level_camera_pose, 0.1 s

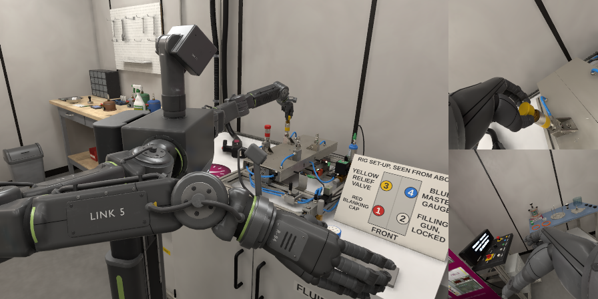R 163 246 331, 79 43 44, 48 0 -88, 81, tips 13 -10 103, 18 89 104, 3 90 105, -11 90 102, -24 88 86. L 344 373 1597, 8 99 13, -51 15 -84, 18, tips 12 -21 104, 21 -51 105, 5 -53 105, -8 -36 47, -18 -35 43. Base. Camera 650, 0 33 94, 100 0 0
R541561333579543544548500412081t500500500i500500500m500500500r500500500l500500500 L586593649508599513449515416018t500500500i500500500m500500500r500500500l500500500 B500500500

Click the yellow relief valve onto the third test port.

R541561333579542544548500412081 L586596650507599513448515416002t505460480i495522490m500519490l501501501
